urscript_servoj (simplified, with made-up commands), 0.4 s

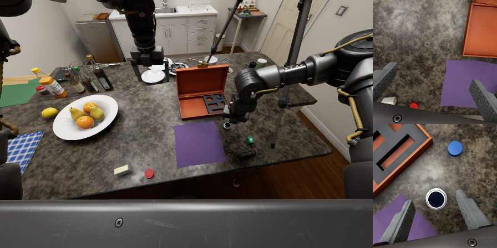R joints 101 27 -118 117 -72 -22 19, 525 -234 85, 35 -13 -93, -34 -94 0, 62. L joints 126 7 -130 78 -63 42 -22, 600 140 282, 0 0 -100, 0 -100 0, 110. Torso joints 926. Base. Head 0 54. Camera 124 0 602, 59 0 -81, 0 -100 0
right: servoj([1.7601, 0.4727, -2.0562, 2.0440, -1.2596, -0.3885, 0.3297])
right: rq_move(110)
left: servoj([2.1907, 0.1165, -2.2631, 1.3562, -1.1078, 0.7261, -0.3768])
left: rq_move(0)
set_torso([0.926])
set_base([0.000, 0.000, 0.0000])
set_head([-0.0016, 0.9441])

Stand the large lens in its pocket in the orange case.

right: servoj([1.6674, 0.4615, -2.0785, 1.9871, -1.2107, -0.4774, 0.2817])
set_base([0.000, 0.000, 0.0002])
